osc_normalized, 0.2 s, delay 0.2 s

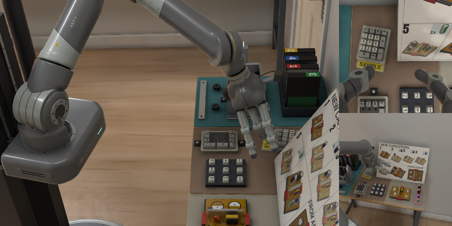R 628 215 141, 40 9 -91, 17 -98 -2, 68, tips 0 -47 176, 30 124 157, 0 44 178, -30 124 157. Camera 812 -1008 1180, -28 73 -63, 95 30 -7

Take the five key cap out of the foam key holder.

[-0.034, -0.082, -0.024, 0.090, 0.094, -0.261, 0.56, 0.000, 0.041, 0.000, 0.000, 0.000, 0.000, 0.000, -0.043, 0.000, 0.000, 0.000, 0.000]
